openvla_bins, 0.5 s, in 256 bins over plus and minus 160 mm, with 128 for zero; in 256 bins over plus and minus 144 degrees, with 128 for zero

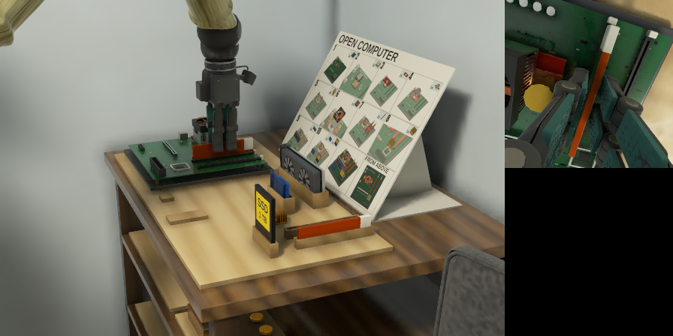R -62 -56 1518, 1 94 35, 37 32 -87, 14. Camera 544, -1 -94 -35

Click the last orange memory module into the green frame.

129 113 120 128 128 128 39
